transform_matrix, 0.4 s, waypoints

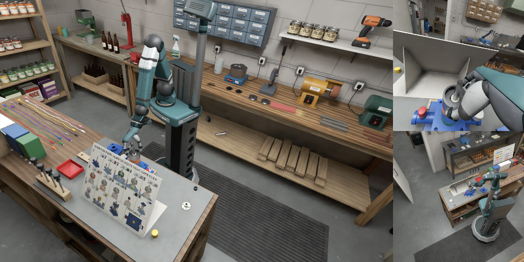R 455 226 183, 5 47 -88, 99 -11 0, 35, tips 15 13 124, 15 82 125, 6 44 63. Base. Camera 857 1003 1008, -60 -52 -61, -70 70 9
matrix: 0.098 0.994 0.054 0.455 0.876 -0.112 0.468 0.226 0.472 0.002 -0.882 0.183; gripper: 0.035; thumb: 0.015 0.013 0.124; index: 0.015 0.082 0.125; middle: 0.006 0.044 0.063
base: 0.000 0.000 0.000

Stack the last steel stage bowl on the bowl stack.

matrix: 0.099 0.993 0.057 0.455 0.877 -0.114 0.467 0.226 0.470 0.004 -0.883 0.183; gripper: 0.045; thumb: 0.015 0.006 0.124; index: 0.015 0.088 0.125; middle: 0.006 0.043 0.069
